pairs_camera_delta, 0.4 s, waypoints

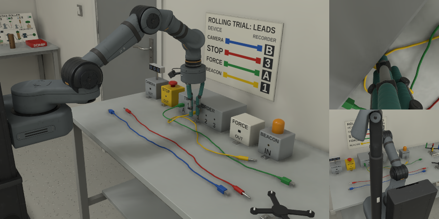R 119 10 1464, 3 92 39, 42 34 -84, 18. Base. Camera 604, 0 -93 -37

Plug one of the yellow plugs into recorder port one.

position x=+2 y=+0 z=+1 rotation rx=+0.5 ry=+0.4 rz=-0.9 grip=-9 | base forward=+0 left=+0 turn_left=+0.0
